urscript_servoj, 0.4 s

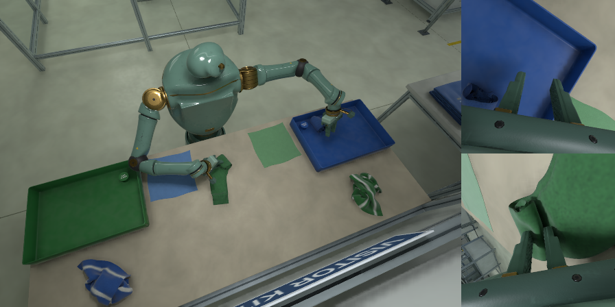R joints 63 37 -66 112 115 -79 64, 400 -16 30, -24 66 -71, 24 -66 -71, 18. L joints 135 94 -110 99 108 -95 53, 478 585 174, 40 13 -91, 33 -94 1, 36. Torso joints 230. Base. Camera 857 -163 1094, -42 19 -89, 34 94 4
servoj([1.1018, 0.6403, -1.1556, 1.9577, 2.0039, -1.3779, 1.1251]) # right
rq_move(214) # right
servoj([2.3592, 1.6373, -1.9238, 1.7253, 1.8937, -1.6533, 0.9285]) # left
rq_move(171) # left
set_torso([0.230])
set_base([0.000, 0.000, 0.0000])

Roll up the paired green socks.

servoj([1.1313, 0.6783, -1.1433, 1.9686, 2.0576, -1.4046, 1.1236]) # right
rq_move(202) # right
servoj([2.3591, 1.6374, -1.9240, 1.7247, 1.8937, -1.6527, 0.9277]) # left
set_base([0.000, 0.000, -0.0001])
